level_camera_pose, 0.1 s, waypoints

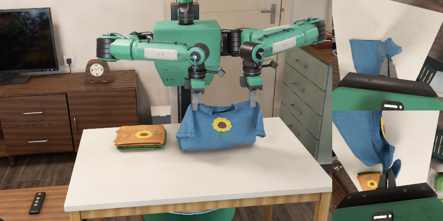R 91 588 1413, -7 100 0, 8 1 -100, 4. L 317 591 1433, 6 100 1, 9 1 -100, 3. Base. Camera 1586, -1 39 92, 100 3 0
R523647603493600500508501400004 L579648608506600501509501400003 B500500500

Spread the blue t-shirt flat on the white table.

R523655596498600500508500400006 L579655601501600500509500400004 B501499500
